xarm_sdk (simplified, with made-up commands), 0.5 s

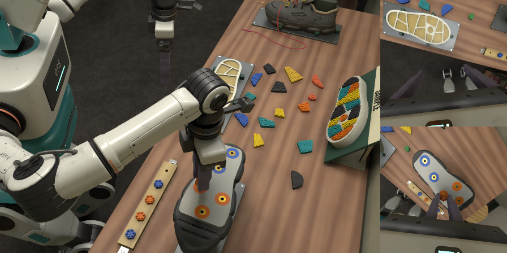R 507 -291 211, 0 0 -100, 26 -97 0, 24. L 418 137 185, 0 0 -100, 0 -100 0, 128. Base. Camera 463 -767 897, 2 68 -74, 100 -1 2
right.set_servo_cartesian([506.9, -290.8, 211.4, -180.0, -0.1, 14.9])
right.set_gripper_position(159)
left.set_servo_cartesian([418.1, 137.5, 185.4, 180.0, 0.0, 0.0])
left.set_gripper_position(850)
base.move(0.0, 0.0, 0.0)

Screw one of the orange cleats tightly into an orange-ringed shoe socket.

right.set_servo_cartesian([507.3, -290.1, 204.2, -179.9, -0.1, 14.9])
right.set_gripper_position(104)
left.set_servo_cartesian([418.2, 137.4, 185.4, 180.0, 0.0, 0.0])
base.move(0.1, 0.2, 0.0)
